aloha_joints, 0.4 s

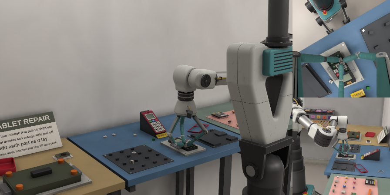R joints 66 41 -82 133 67 -96 63, 418 -77 0, 0 0 -100, 89 46 0, 14, tips 0 -14 167, 11 7 167, -12 6 167. Torso joints 322. Base. Camera -650 942 608, 76 -59 -26, -62 -79 -1
[1.147, 0.708, -1.435, 2.322, 1.174, -1.683, 1.091, 0.08, 0.000, -0.014, 0.167, 0.011, 0.007, 0.167, -0.012, 0.006, 0.167, 0.322, 0.000, 0.000, 0.000]

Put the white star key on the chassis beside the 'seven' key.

[1.247, 0.499, -1.479, 2.123, 1.234, -1.667, 0.544, 0.13, 0.000, -0.017, 0.168, 0.015, 0.009, 0.168, -0.015, 0.008, 0.167, 0.322, 0.000, 0.000, 0.000]
